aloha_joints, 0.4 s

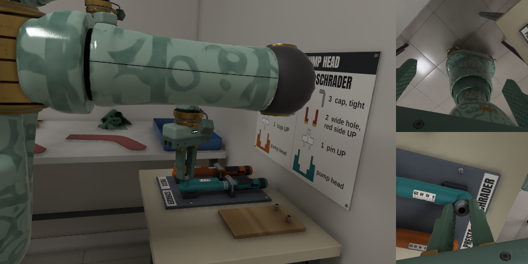R joints 99 40 -96 112 -125 101 -42, 462 -156 71, 0 0 -100, -99 13 0, 19. L joints 137 40 -98 105 163 -122 107, 439 174 320, 0 0 -100, 0 -100 0, 110. Torso joints 263. Base. Camera -16 -592 330, 74 63 -24, 65 -75 6
[2.397, 0.698, -1.708, 1.828, 2.844, -2.124, 1.868, 1.00, 1.732, 0.697, -1.676, 1.946, -2.178, 1.759, -0.735, 0.17, 0.263, 0.000, 0.000, 0.000]

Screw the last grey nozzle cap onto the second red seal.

[2.398, 0.697, -1.708, 1.827, 2.844, -2.125, 1.869, 1.00, 1.633, 0.703, -1.560, 1.950, -2.280, 1.863, 0.063, 0.10, 0.263, 0.000, 0.000, 0.000]
